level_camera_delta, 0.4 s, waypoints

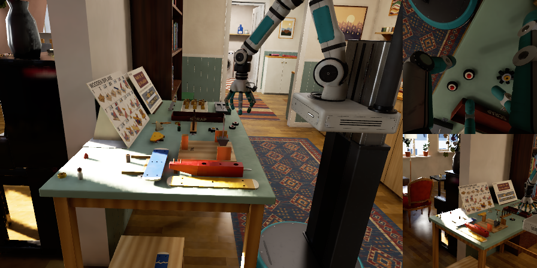R 201 339 1332, 1 100 -1, -92 1 39, 80, tips 0 -48 146, 107 -35 134, 28 39 146, -28 39 146, -111 -36 131. Base. Camera 455, 1 34 94, 100 -4 0

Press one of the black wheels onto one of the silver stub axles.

R512560534501486501501t500500500i503499497m500500500r500501500l498500499 B501500500
